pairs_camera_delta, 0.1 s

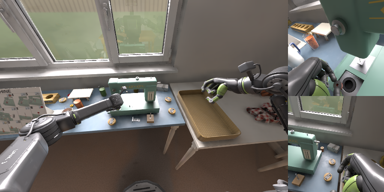R 280 0 468, -50 61 61, 7 -68 73, 25, tips 17 19 106, 16 75 108, 6 43 74, -10 40 66, -21 39 60. L -215 92 735, 12 55 83, 91 28 -32, 6, tips 17 -32 107, 18 -61 108, 6 -44 66, -10 -42 59, -21 -41 53. Base. Camera 637, 0 -74 -68

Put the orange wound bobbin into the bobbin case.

R: position x=+0 y=+0 z=+0 rotation rx=+0.0 ry=+0.0 rz=+0.0 grip=+1 index index_x=+0 index_y=+0 index_z=+0 middle middle_x=+0 middle_y=+0 middle_z=+0 ring ring_x=+0 ring_y=+0 ring_z=-1 little little_x=+1 little_y=+0 little_z=+0 | L: position x=+1 y=-1 z=+1 rotation rx=+0.2 ry=-0.2 rz=-0.2 grip=-6 thumb thumb_x=+0 thumb_y=-2 thumb_z=-1 index index_x=+1 index_y=+4 index_z=-1 middle middle_x=+0 middle_y=+0 middle_z=-1 ring ring_x=+0 ring_y=+0 ring_z=-1 little little_x=+0 little_y=+0 little_z=-1 | base forward=+0 left=+0 turn_left=+0.0
